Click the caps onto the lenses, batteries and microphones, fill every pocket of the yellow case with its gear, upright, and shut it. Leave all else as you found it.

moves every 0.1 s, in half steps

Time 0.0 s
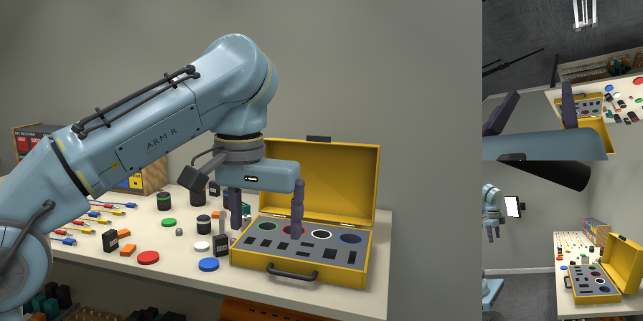C515 R499557374500600500407500536072e438548341

hold
B504500500
B513500500
B525500500
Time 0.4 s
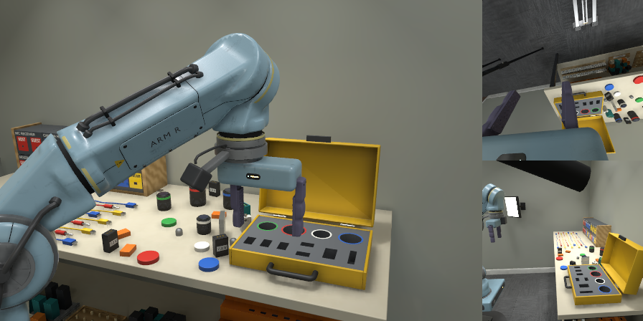C515 R500557378500600500407500536072e438548343

B537501500
B547501500
B556501500
B560501500
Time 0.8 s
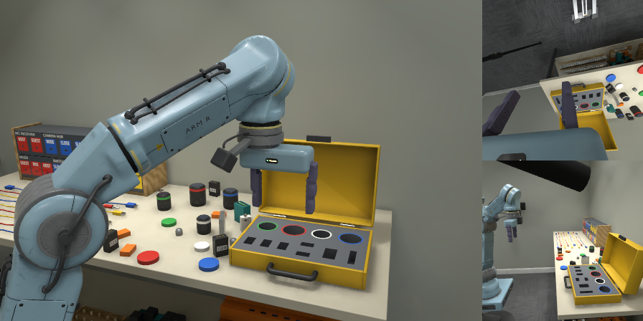C515 R508557398500600500407500536072e445548361

B561500500
B561501501
B557501501
B552500500
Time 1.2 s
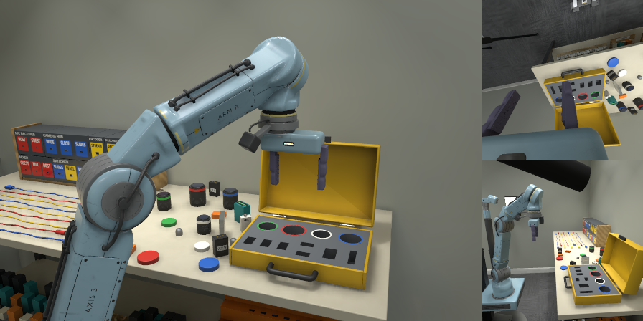C515 R517557422500600500407500536072e454548385

B544501500
B532501500
B520500500
hold
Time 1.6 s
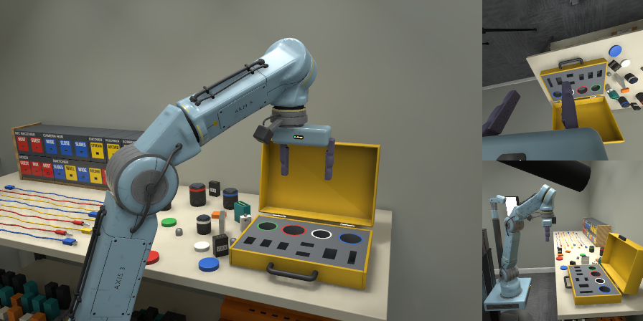C515 R521557433500600500407500536072e460548399

hold
hold
hold
hold
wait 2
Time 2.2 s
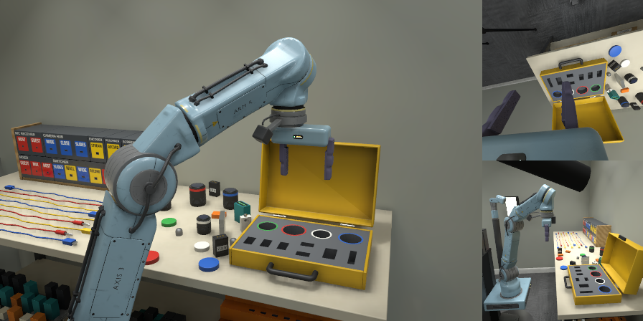C515 R521557433500600500407500536072e460548399

Re496492497
hold
Re489482496
R500502500e486476493
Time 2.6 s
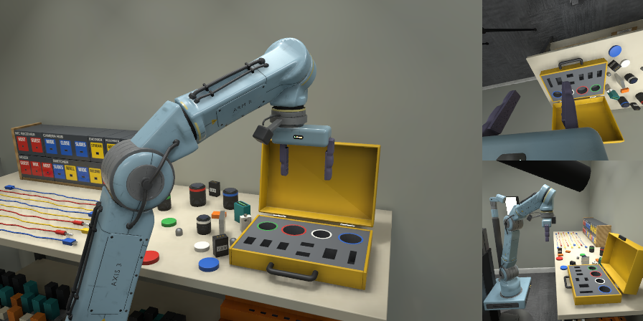C515 R521557433500600500407500536072e459546399

Re485470492
Re488470493
Re486468493
Re486464493
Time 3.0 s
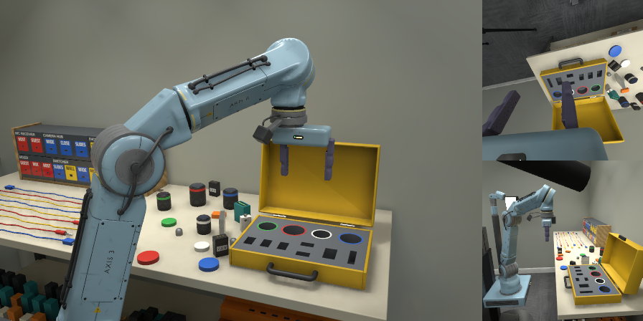C515 R521557433500600500407500536072e456539397

Re485460492
Re486458493
Re486456493
Re488456493
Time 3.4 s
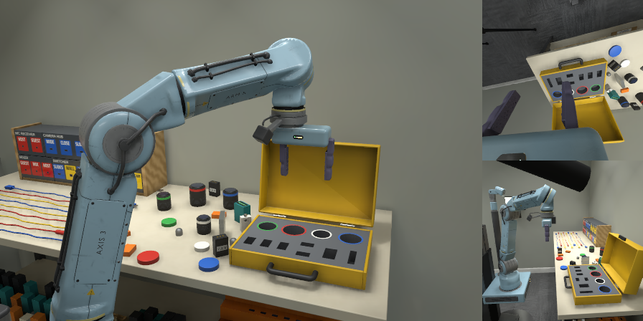C515 R521557433500600500407500536072e453530396

Re489456494
Re489456496
R500502500e491456495
Re494456496
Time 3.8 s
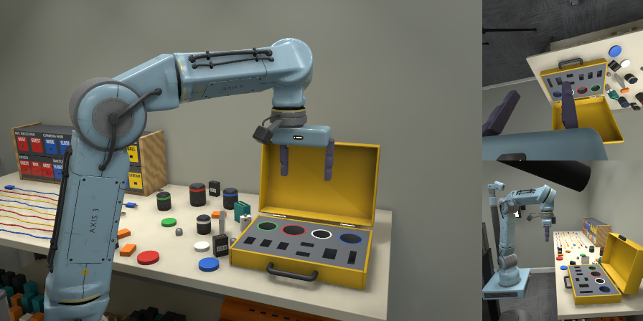C515 R521558433500600500407500536072e451520395

Re494456496
Re495456498
Re495456498
Re497456499
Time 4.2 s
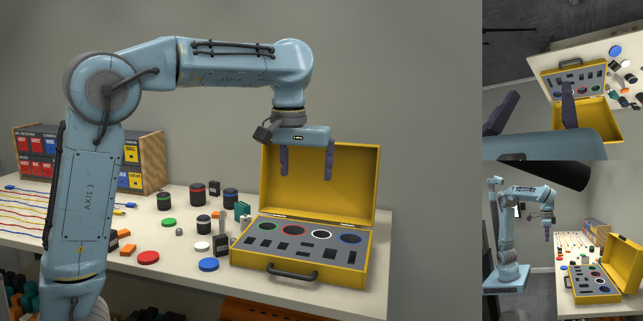C515 R521558433500600500407500536072e450511394

Re497458499
R500498500e500460500
Re500460500
Re502460499
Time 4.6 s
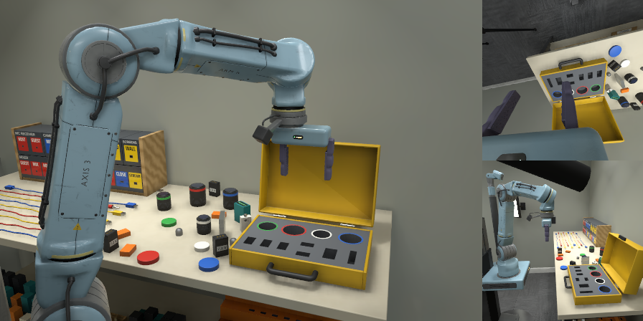C515 R521557433500600500407500536072e450502394

Re503460501
Re503462501
Re503470501
Re503476501
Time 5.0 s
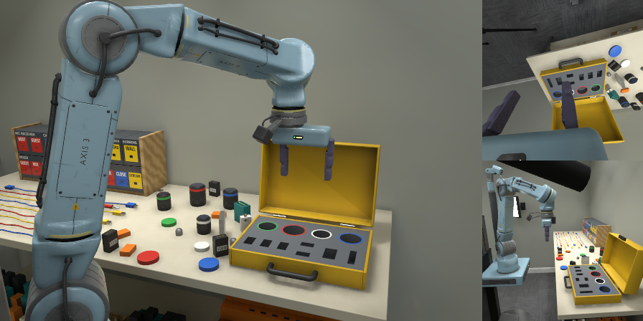C515 R521558433500600500407500536072e451494395

Re501480502
R499498498e501482502
Re500486500
R500498500
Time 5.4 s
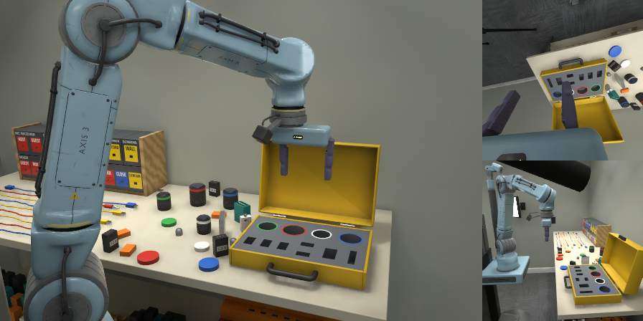C515 R521557433500600500407500536072e451490395

hold
hold
hold
R491502524499516503496
R484508551497534508490
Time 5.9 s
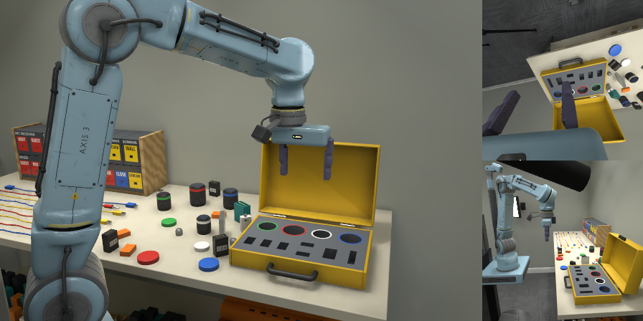C515 R520557435500600500408500540069e452490396

R478512576494550511500
R473514590493560514494
R469514598493564514500
R468514601493566514493
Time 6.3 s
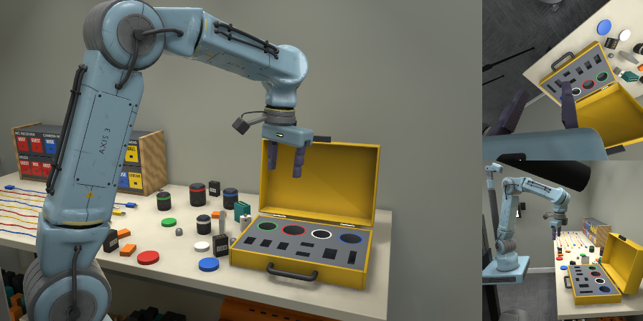C515 R515560453489599498433494574056e458493404

R470514600493566514500
R468514601493568514493
R468516601493568514500
R470514600494566516493
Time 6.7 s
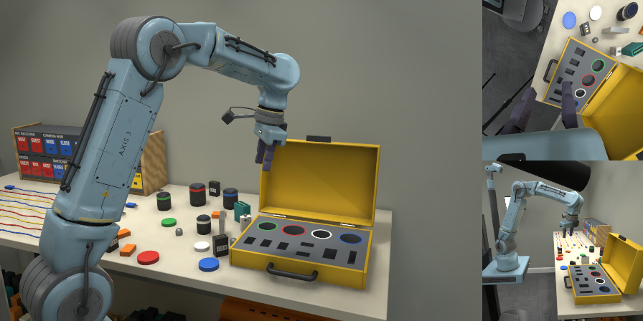C515 R508563475478598501478494597043e464498417

R470514602494566516500
R470516602495568513496
R470514602500568513500
R473514603505568511500
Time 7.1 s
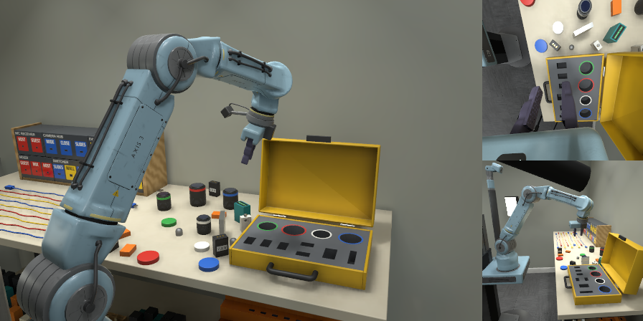C515 R501566497470595511528498596033e466505430

R474514605509566509500
R472514606515568508500
R476512604517566508500
R478512603516566506500
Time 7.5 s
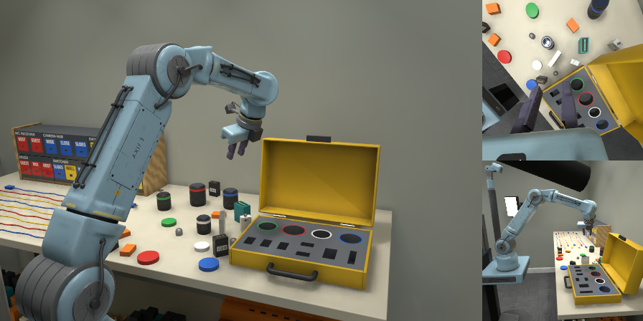C515 R495570520474591533571495570033e462508438

R478512605516568506500
R478512603516568506500
R479512602516568506500e458518546
R479512602518568505500
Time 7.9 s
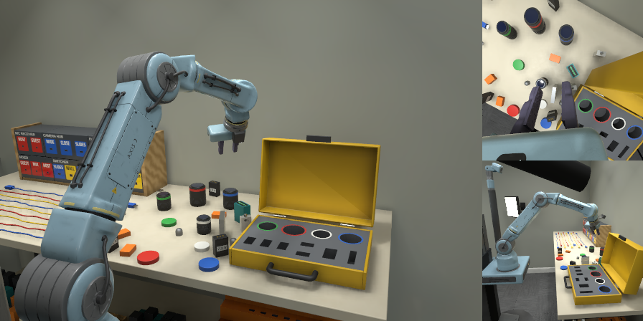C515 R490573543491586551596495527033e454513449

R481510602518566505500
R480512595515564504500
R484508580512554503500
R488504559510538502500
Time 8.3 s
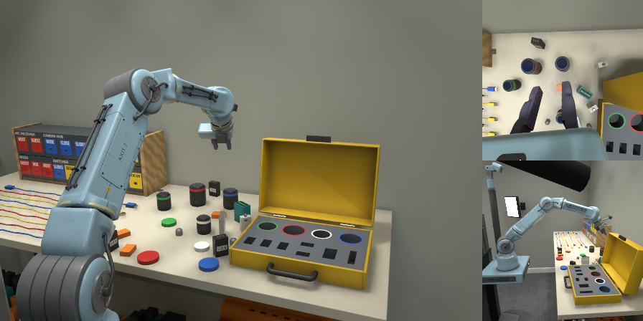C515 R485575563512580558598499481033e442523462

R497500530507522501500
R502500508
hold
hold
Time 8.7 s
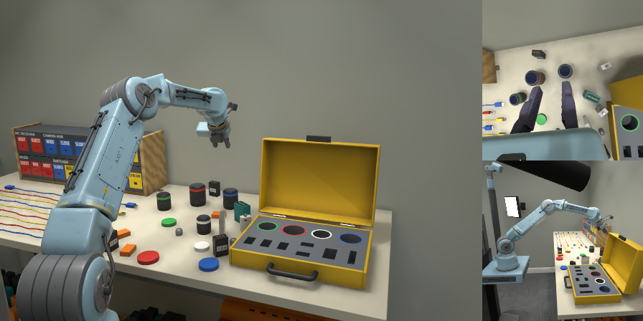C515 R485576567517579559596500471033e439526465

hold
hold
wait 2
R491516509497498499510
R479536521496494500528
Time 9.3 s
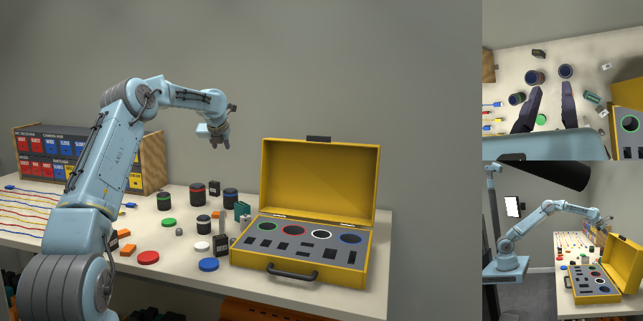C515 R484578568517579558596500473036e439527465

R465560534494492501500
R457570540492490502529
R449582546490488502500
R447588547490488502500
